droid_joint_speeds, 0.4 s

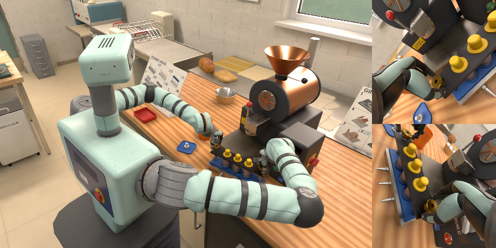R joints 59 72 -65 101 98 -50 12, 503 -252 126, -1 -1 -100, 74 67 -2, 20, tips 14 17 104, 14 63 106, 5 37 54. L joints 82 25 -81 97 76 -102 128, 475 -31 128, -1 1 -100, -100 -5 1, 18, tips 14 -19 104, 12 -62 105, 5 -36 54. Torso joints 346. Base. Camera -247 -559 870, 58 58 -57, 70 -71 -1

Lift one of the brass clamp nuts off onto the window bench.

[0.06, -0.07, -0.08, 0.40, -1.13, -0.76, 2.62, 0.86, -0.003, 0.020, 0.000, -0.001, -0.022, 0.000, 0.000, 0.000, 0.020, -0.18, 0.33, 0.14, 0.09, -0.25, 1.20, -1.99, 0.84, -0.002, -0.014, 0.000, 0.002, 0.018, 0.000, 0.000, -0.002, 0.018, 0.000, 0.000, 0.000, 0.000]
